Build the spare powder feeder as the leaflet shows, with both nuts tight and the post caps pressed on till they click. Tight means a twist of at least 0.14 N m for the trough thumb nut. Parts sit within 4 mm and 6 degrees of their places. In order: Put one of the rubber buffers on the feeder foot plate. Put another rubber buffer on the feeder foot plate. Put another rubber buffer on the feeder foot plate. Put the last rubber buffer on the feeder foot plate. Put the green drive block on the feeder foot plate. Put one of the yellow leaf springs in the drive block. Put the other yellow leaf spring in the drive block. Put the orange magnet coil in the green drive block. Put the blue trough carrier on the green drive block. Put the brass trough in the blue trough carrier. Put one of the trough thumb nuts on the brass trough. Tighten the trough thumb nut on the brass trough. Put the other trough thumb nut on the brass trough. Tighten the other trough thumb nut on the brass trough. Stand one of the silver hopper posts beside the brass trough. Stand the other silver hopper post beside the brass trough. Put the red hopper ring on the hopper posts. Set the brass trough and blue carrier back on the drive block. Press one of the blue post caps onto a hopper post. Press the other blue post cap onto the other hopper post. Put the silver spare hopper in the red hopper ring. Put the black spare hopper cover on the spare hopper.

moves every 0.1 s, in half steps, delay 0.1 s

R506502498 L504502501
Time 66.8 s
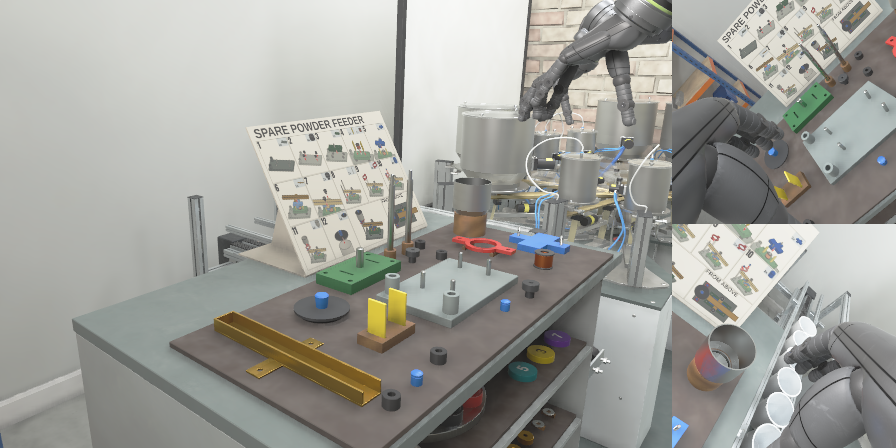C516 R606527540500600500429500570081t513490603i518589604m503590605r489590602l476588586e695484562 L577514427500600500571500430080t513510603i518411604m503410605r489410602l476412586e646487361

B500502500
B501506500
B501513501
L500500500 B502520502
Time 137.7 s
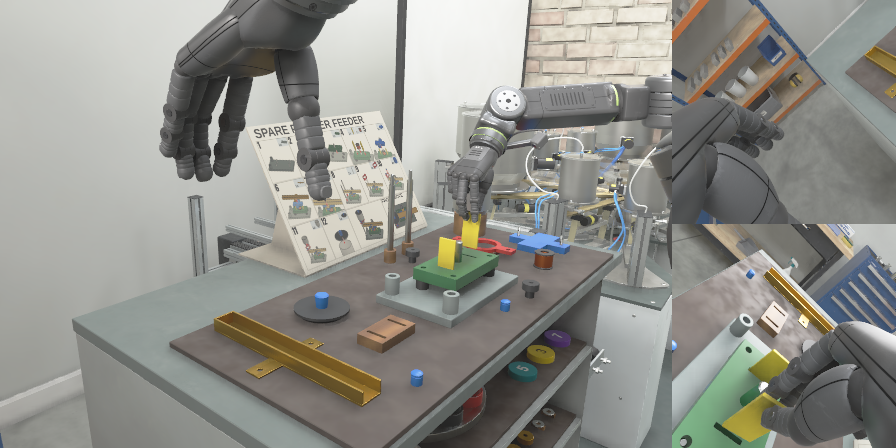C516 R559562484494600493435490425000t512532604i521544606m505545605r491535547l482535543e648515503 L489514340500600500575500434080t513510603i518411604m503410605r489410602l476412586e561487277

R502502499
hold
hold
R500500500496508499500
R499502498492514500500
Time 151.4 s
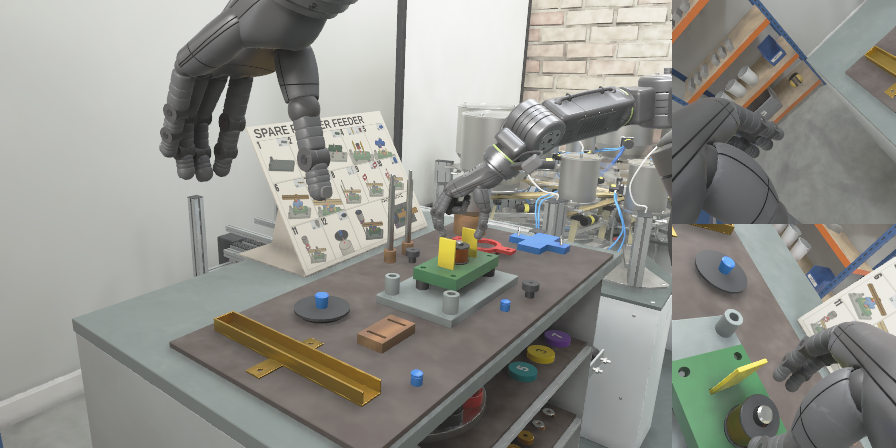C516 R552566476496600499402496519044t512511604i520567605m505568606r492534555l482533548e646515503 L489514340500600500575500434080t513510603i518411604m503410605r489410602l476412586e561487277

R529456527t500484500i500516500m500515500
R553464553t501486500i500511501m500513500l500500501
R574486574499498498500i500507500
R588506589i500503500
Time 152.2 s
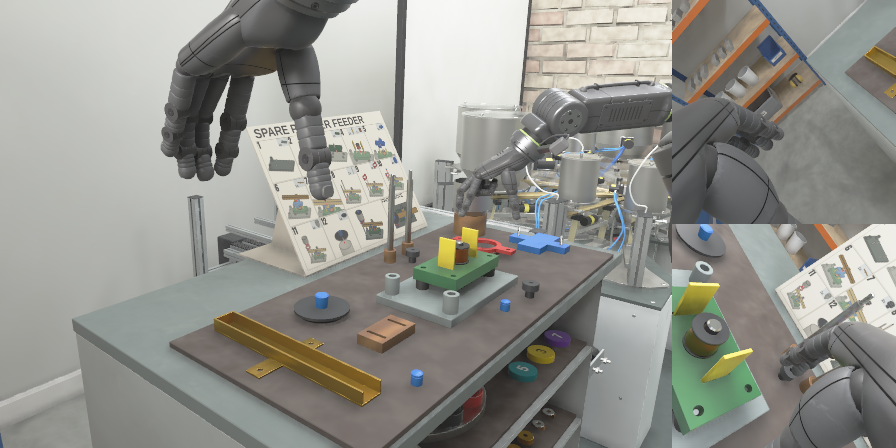C516 R572564496497600499402497518081t513492604i520585606m505586606r492534556l482533550e672515497 L489514340500600500575500434080t513510603i518411604m503410605r489410602l476412586e561487277

R591528592501498498500
R594528593
R594526593501498498500
R594526593501498498500
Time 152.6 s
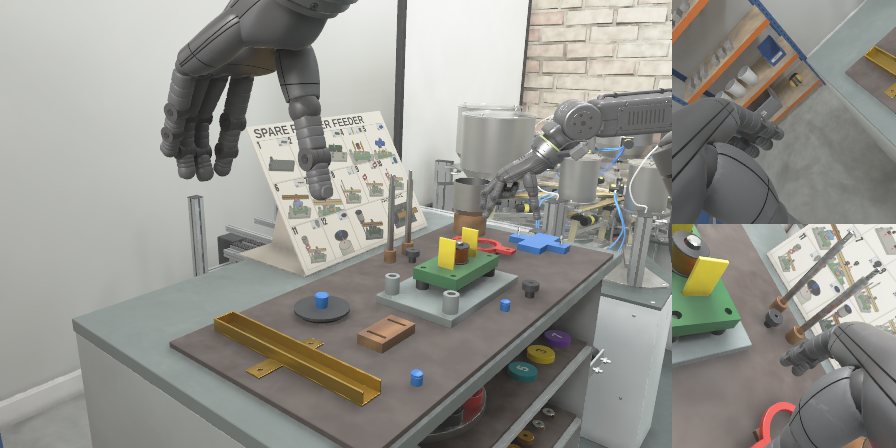C516 R587568511498600499401498517081t513492604i520585606m505586606r492534556l482533550e683517492 L489514340500600500575500434080t513510603i518411604m503410605r489410602l476412586e561487277

R591526592501498498500
R589526591501498498500
R577528578501498498500
R556534557
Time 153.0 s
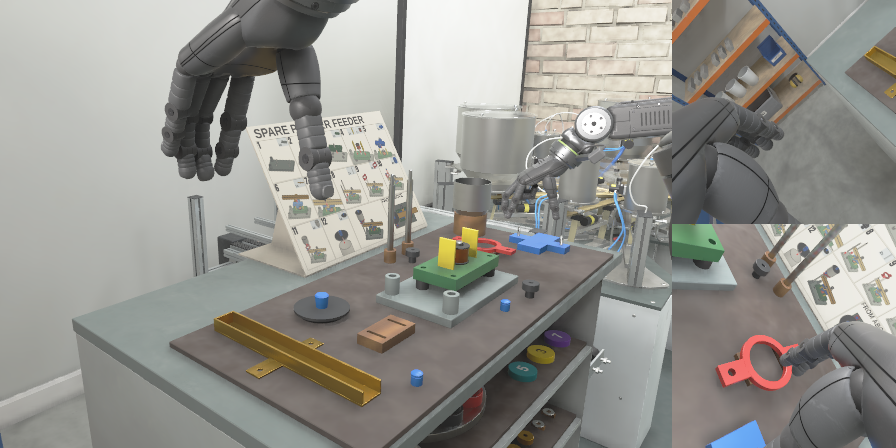C516 R601573527499600499401499515081t513492604i520585606m505586606r492534556l482533550e688517488 L489514340500600500575500434080t513510603i518411604m503410605r489410602l476412586e561487277

R535532534
hold
hold
hold
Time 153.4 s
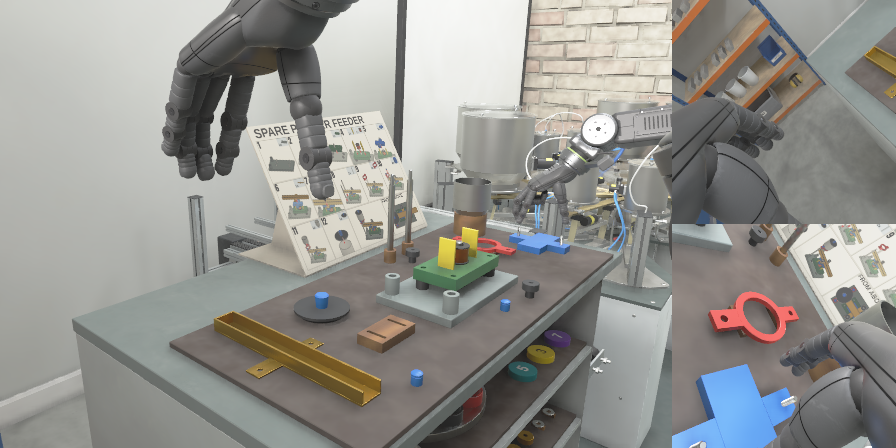C516 R607578533500600500401500515081t513492604i520585606m505586606r492534556l482533550e688517488 L489514340500600500575500434080t513510603i518411604m503410605r489410602l476412586e561487277

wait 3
R499500498
hold
R499498496
R499498498
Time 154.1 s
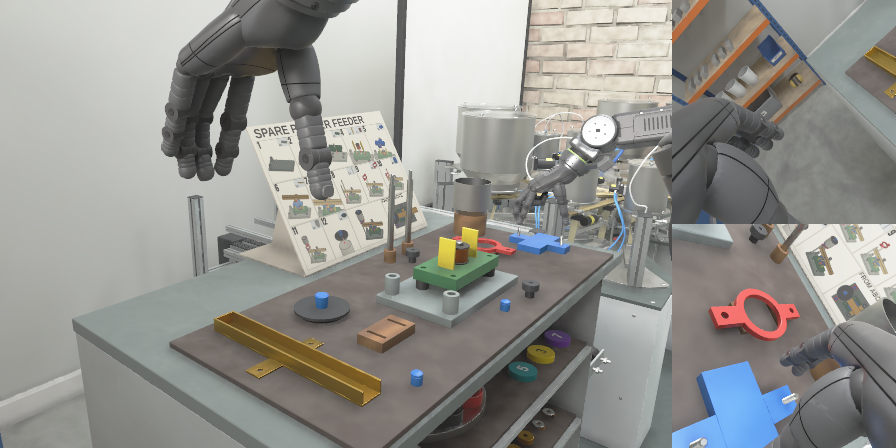C516 R607578532500600500401500515081t513492604i520585606m505586606r492534556l482533550e688517488 L489514340500600500575500434080t513510603i518411604m503410605r489410602l476412586e561487277

R499498498
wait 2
R500516500
R500532500
R498544501
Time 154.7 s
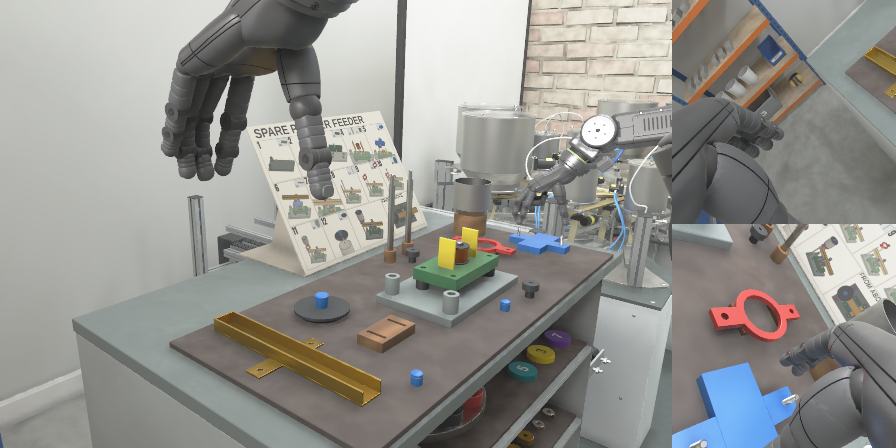C516 R607579532500600500401500515081t513492604i520585606m505586606r492534556l482533550e688518489 L489514340500600500575500434080t513510603i518411604m503410605r489410602l476412586e561487277

R499548498
R500544500
R502538499
R501524498
